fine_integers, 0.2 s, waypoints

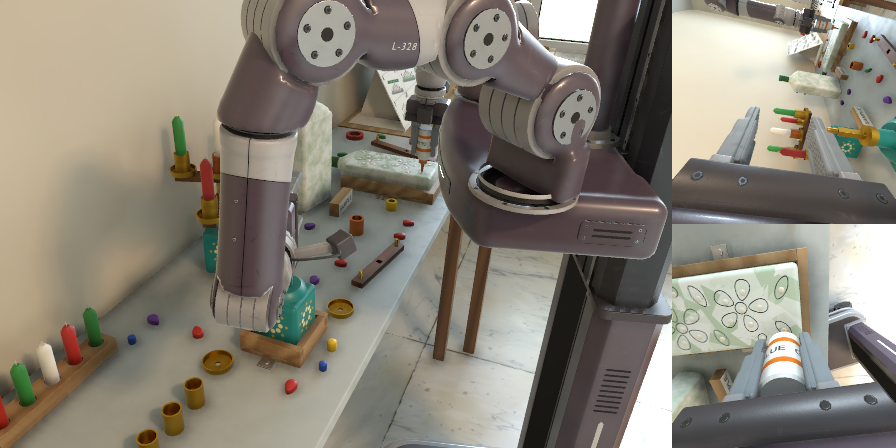R 157 -476 122, 0 0 -100, -98 21 0, 35. L 354 165 292, -1 -100 0, 0 0 -100, 55. Base. Camera 211 874 659, 10 -87 -49, -99 -12 2
15709,-47565,12155,19742,-24415,70,3534,35397,16530,29223,-97,-22250,22165,5510,0,0,0

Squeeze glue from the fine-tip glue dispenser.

15744,-47616,13585,19744,-24419,108,2744,35457,16504,29205,-90,-22236,22173,5510,6,-14,-4
